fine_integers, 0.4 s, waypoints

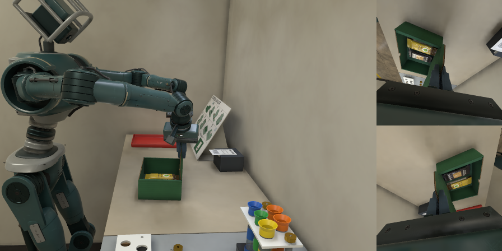R 536 -214 1036, 8 42 -91, -99 16 -1, 3. L 536 49 1035, 7 -43 -90, 99 16 0, 3. Base. Camera 490 -1264 1403, 6 97 -24, 100 -5 5
53606,-21416,103594,-17968,21168,3910,315,53629,4922,103463,17989,21128,-4106,296,0,0,0

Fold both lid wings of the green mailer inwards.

52373,-20252,102677,-10666,25084,2249,6,52192,3904,102456,10760,25136,-2560,14,-11,4,3
